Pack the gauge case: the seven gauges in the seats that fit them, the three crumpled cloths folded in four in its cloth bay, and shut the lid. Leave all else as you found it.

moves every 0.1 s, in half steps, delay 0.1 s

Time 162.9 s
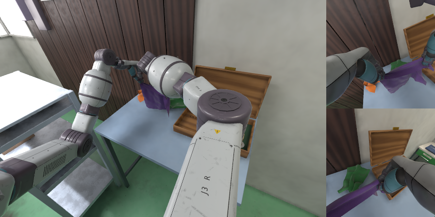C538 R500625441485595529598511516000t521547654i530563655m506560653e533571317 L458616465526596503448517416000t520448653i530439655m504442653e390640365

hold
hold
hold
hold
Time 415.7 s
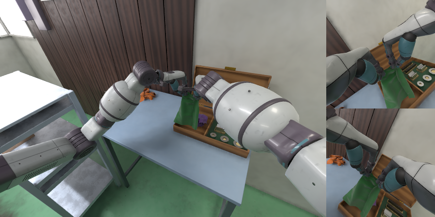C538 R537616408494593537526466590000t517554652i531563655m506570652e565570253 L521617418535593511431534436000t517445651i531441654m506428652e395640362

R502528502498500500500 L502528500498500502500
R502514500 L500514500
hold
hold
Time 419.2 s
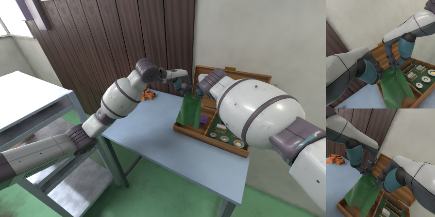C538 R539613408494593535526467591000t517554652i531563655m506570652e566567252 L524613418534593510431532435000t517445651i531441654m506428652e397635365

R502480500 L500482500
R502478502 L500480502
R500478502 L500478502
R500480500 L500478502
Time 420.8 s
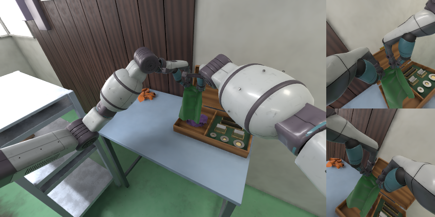C538 R540602408494593535526467591000t517554652i531563655m506570652e565561253 L524602418535593510431532435000t517445651i531441654m506428652e400629367

hold
hold
hold
hold
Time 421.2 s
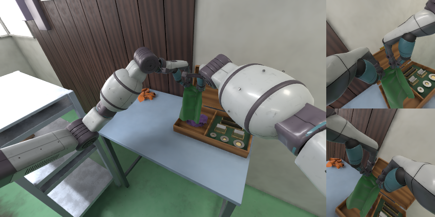C538 R540602408494593535526467591000t517554652i531563655m506570652e565561253 L524602418535593510431532435000t517445651i531441654m506428652e400629367

hold
hold
hold
hold
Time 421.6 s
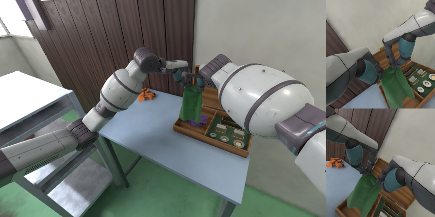C538 R540602408494593535526467591000t517554652i531563655m506570652e565561253 L524602418535593510431532435000t517445651i531441654m506428652e400629367

hold
hold
hold
hold
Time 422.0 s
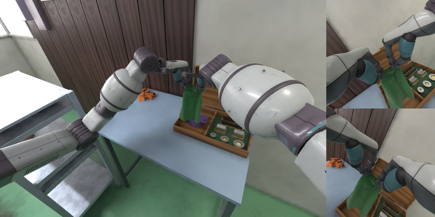C538 R540602408494593535526467591000t517554652i531563655m506570652e565561253 L524602418535593510431532435000t517445651i531441654m506428652e400629367

hold
hold
hold
hold
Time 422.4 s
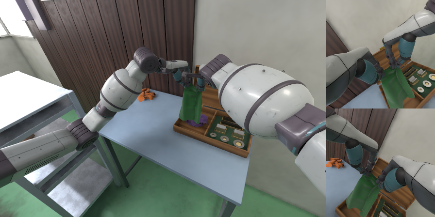C538 R540602408494593535526467591000t517554652i531563655m506570652e565561253 L524602418535593510431532435000t517445651i531441654m506428652e400629367

R499500492 L499500492
R498500484 L498500484
R498500472 L498502472
R497502466 L497502466
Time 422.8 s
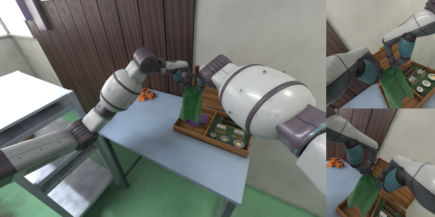C538 R540602407494593535526467591000t517554652i531563655m506570652e565561251 L524602417535593510431532435000t517445651i531441654m506428652e400630367

R497504462 L497502462
R495504462 L497502464
R495502464 L497504464
R497502464 L497504464
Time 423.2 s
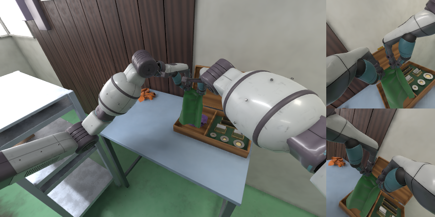C538 R539603399494593536526467591000t517554652i531563655m506570652e568562245 L523603410535593510431533435000t517445651i531441654m506428652e400632366

R497502464e508498469 L497502462
R497502464e507496467 L497502462
R497502464e506498471 L497504464
R497506464e506502471 L497506466
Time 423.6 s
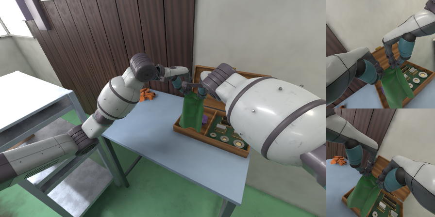C538 R538603391494593536526467591000t517554652i531563655m506570652e570563236 L523603401535593510431533435000t517445651i531441654m506428652e399636364

R495510466e506504471 L495510466
R497512466 L495508466
R495514466 L496512468
R496516468 L496516468
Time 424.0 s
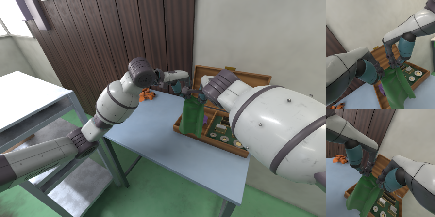C538 R537605385494593536526467591000t517554652i531563655m506570652e571563231 L522605395535593510431533435000t517445651i531441654m506428652e399638362

R496518470 L496520470
R496520472 L496520472
R496522472 L496522472
R494524473 L496524472
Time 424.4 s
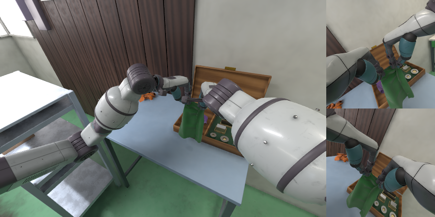C538 R537608379494593536526467591000t517554652i531563655m506570652e572566225 L521608389535593510431533435000t517445651i531441654m506428652e398642360

R494524473 L496524472
R494524473 L496522472
R497518478e501504482 L495518477
R498514484498500500500e500498488 L496512484
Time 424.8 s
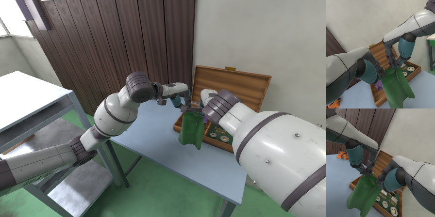C538 R535614372494593536526467591000t517554652i531563655m506570652e573569219 L520614382535593510431533435000t517445651i531441654m506428652e396647357

R499506492 L499508492
hold
R500502500
hold
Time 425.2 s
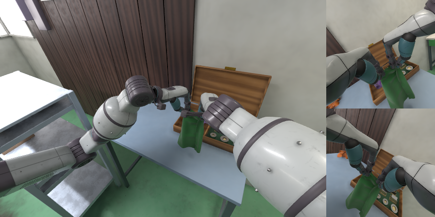C538 R535615371494593535526468591000t517554652i531563655m506570652e573569219 L520615381535593510431533435000t517445651i531441654m506428652e395648356

hold
hold
hold
hold
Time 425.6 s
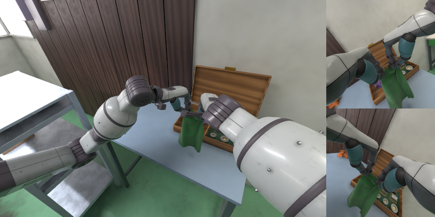C538 R535615371494594535526468591000t517554652i531563655m506570652e573569219 L520615381535593510431533435000t517445651i531441654m506428652e395648356

hold
hold
hold
hold
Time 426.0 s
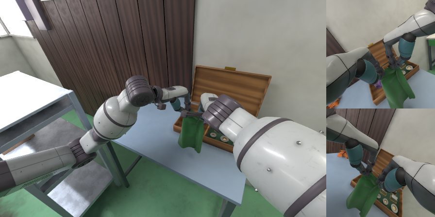C538 R535615371494594535526468591000t517554652i531563655m506570652e573569219 L520615381535593510431533435000t517445651i531441654m506428652e395648356

hold
hold
hold
hold
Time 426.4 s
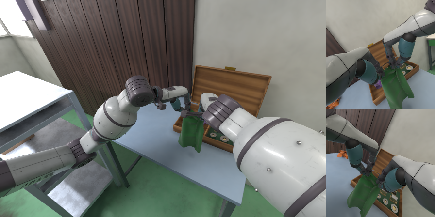C538 R535615371494594535526468591000t517554652i531563655m506570652e573569219 L520615381535593510431533435000t517445651i531441654m506428652e395648356

hold
hold
hold
hold
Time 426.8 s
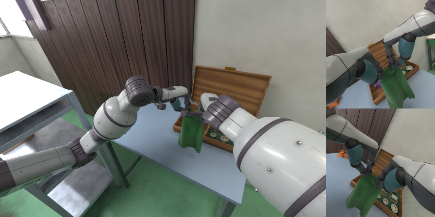C538 R535615371494594535526468591000t517554652i531563655m506570652e573569219 L520615381535593510431533435000t517445651i531441654m506428652e395648356

R505500495500502500500 L505500495500502500500e495490511
R512500488500504500500 L513500490500504500500e493480519
R520498481500506500500 L522498485500506500500e495472523
R525496476500508500500 L527496480500508500500e506478515
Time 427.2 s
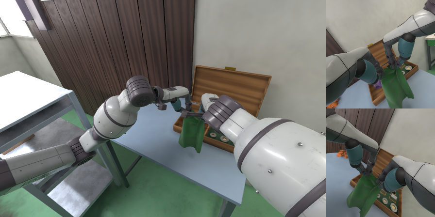C538 R537615369494594535528468591000t517554652i531563655m506570652e573569216 L521615380535593510430533437000t517445651i531441654m506428652e394644360

R528498472500508500500 L531496477500508500500e517486504
R528500472500508500500 L531498477500508500500e520492499
R529498474500508500500 L531496477500508498500e511480509
R527498474500508500500 L531500477498508498500e503470520
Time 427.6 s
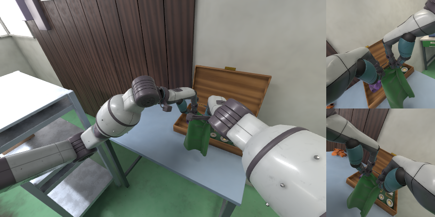C538 R543614364496593535533468589000t517554652i531563655m506570652e573569210 L528614375535593508426533441000t517445651i531441654m506428652e398641361

R527498474500508500500 L529498480500510500500e508474515
R527498474500508500500 L529496478500510500500e517482506
R527498474500508500500 L531498477500508498500e513478508
R528498472500508500500 L533496477500508498500e506466517
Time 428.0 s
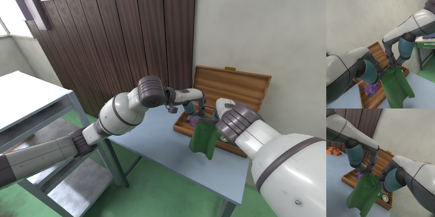C538 R547614359498593536537468587000t517554652i531563655m506570652e573570205 L533614371535593505423532445000t517445651i531441654m506428652e399637363

R526500472500510500500 L529498480500508500500e510472513
R527500474500510500500 L527498480500508500500e518486501
R522498481 L524500483498508500500e518496496
R516498486500504500500 L518498487e514496496
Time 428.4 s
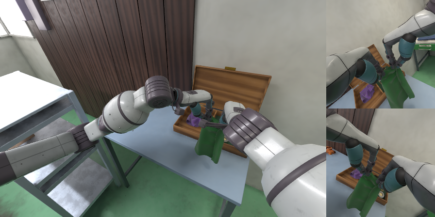C538 R554614353500593536543467584000t517554652i531563655m506570652e572570198 L540614366536593503420532450000t517445651i531441654m506428652e403632364

R509498493 L511498494500502498500
L504500497
hold
hold
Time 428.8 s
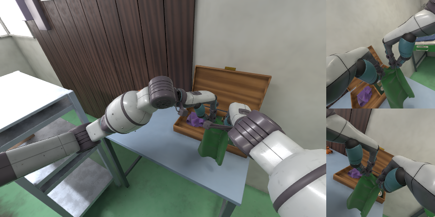C538 R556613352501593536545467583000t517554652i531563655m506570652e572570197 L542614365536593502419533451000t517445651i531441654m506428652e404632364

hold
hold
hold
hold
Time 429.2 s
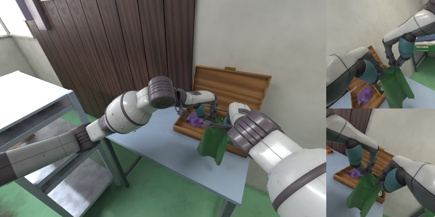C538 R556613352501593536544467583000t517554652i531563655m506570652e572570197 L542614365536593502419533451000t517445651i531441654m506428652e404632364

R489500508 L487498508
R474498518500496500500 L474498516500496500500
R458496530500494500500 L455496526500494500500
R449496537500492500500 L444496532500492500500
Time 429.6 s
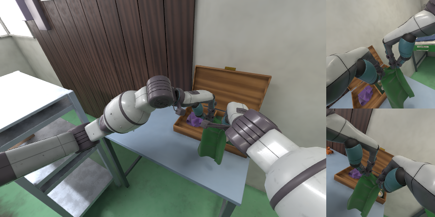C538 R553613353500593536544467584000t517554652i531563655m506570652e572570199 L540613366536593503420533450000t517445651i531441654m506428652e402632365

R443496540500492500500e503488550 L439496537500492500500
R443496540500492500500e502490554 L439496537498492502500
R443494540500492500500e500492557 L440494537500492502500
R443496540500490500500e500496555 L440494535500492500500
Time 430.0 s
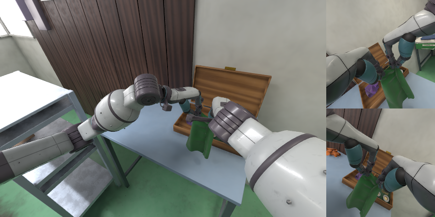C538 R541612362498593536538467586000t517554652i531563655m506570652e573569212 L526612374536593505423532445000t517445651i531441654m506428652e390634368

R443492542500490500500e498492557 L440494537500490500500
R443496540500492500500e496492557 L440498535498490502500
R443494542500492500500e494494559 L440494537500492502500
R443494542500490500500e494496557 L440494537500492500500
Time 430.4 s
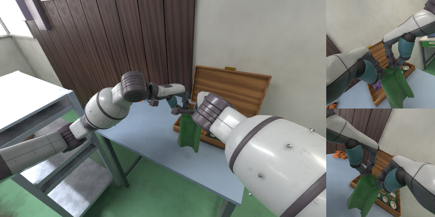C538 R530611369496593536533468589000t517554652i531563655m506570652e572567221 L516612380536593507427532440000t517445651i531441654m506428652e382634369

R443498542500490500500e492498560 L441498539500492500500
R446494544500492500500e490496560 L443494540500492500500
R450494545e487494564 L446496544500494502500
R452496549500498500500e487496562 L450498547
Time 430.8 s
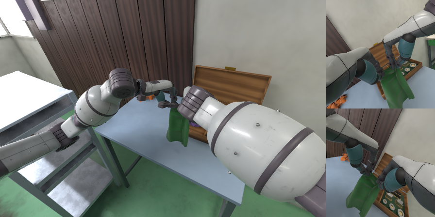C538 R517610379494594535527468591000t517554652i531563655m506571652e570566236 L502610389535593509430533436000t517445651i531441654m506428652e368634371

R455498553502498500500e481496569 L453498553
R455498557 L455498555
R457500556 L457500556
R457496556 L458496558e456486504
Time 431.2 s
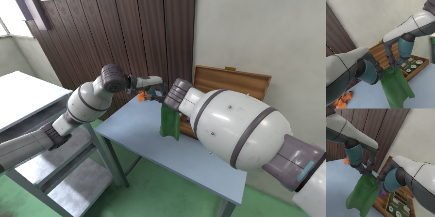C538 R508610390493593535526468591000t517554652i531563655m506571652e566566250 L492610400534593510431532436000t517445651i531441654m506428652e359632372

R457498556 L457498556e456486504
R457498556 L457498556e458488502
R457500554 L457500556e462492501
R457498556 L457496556500498498500e464490501
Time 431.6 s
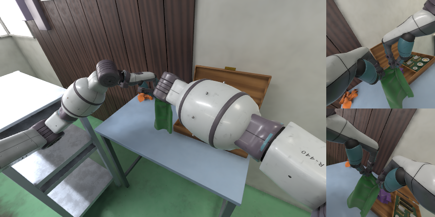C538 R499609402494593535526468591000t517554652i531563655m506571652e561565264 L483610412534593509430532436000t517445651i531441654m506427652e351630373

R457500556 L457500556
R459498556e464496562 L459500556
R466498557e465494555 L466500559
R474500558 L474500558
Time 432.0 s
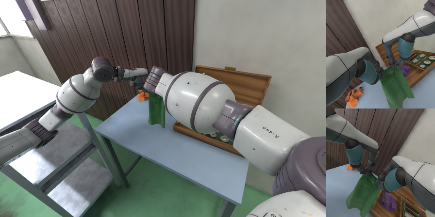C538 R492609412493593535526468591000t517554652i531563655m506571652e555565274 L476609422535593510431532435000t517445651i531441654m506427652e345628373

R486504559 L486502559
R500506561500500502500 L498504561
R515506563e473502536 L513506563498500502500
R523506563498500502500 L523506563
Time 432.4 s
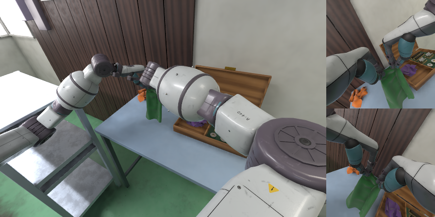C538 R488610425493594535526468591000t517554652i531563655m506571652e548565284 L472610434535593509431532435000t517445651i531441654m506427652e345626374

R527506563 L529508563
R531510562 L531510562500500500500
R531508562500502500500e469506537 L531510564
R529506563e467502537 L529506563500498500500
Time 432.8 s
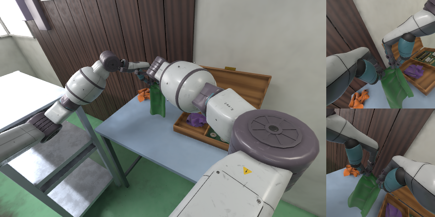C538 R494612439492594533526470592000t517554652i531563655m506571652e541567293 L478612449534594507430530435000t517445651i531441654m506427652e356622377

R525504551500500500500e470500532 L523506551
R519504536 L517504538500498500500
R511498519 L511500519
hold
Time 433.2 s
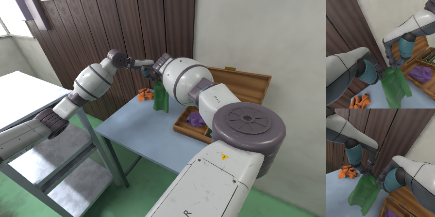C538 R498613448492594532526471592000t517554652i531563655m506571652e536567298 L482613459533594507431529434000t517445651i531441654m506427652e362619378

R500498500
hold
L500500500
hold
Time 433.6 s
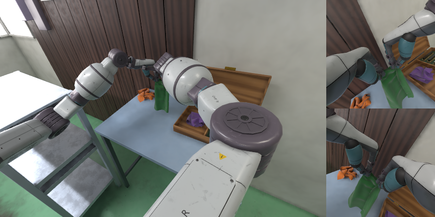C538 R498612449492594532527471592000t517554652i531563655m506571652e536567298 L483613459533594507431530434000t517445651i531441654m506427652e363619378

hold
hold
hold
R497510494 L497510494
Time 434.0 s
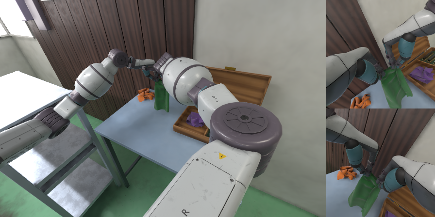C538 R498613449492594533527471592000t517554652i531563655m506571652e536567298 L483613459533594507431530434000t517445651i531441654m506427652e363619378

R493522491 L494520489
R490536485 L490536483500502502500
R485542480 L485540480
R485546476 L483546476
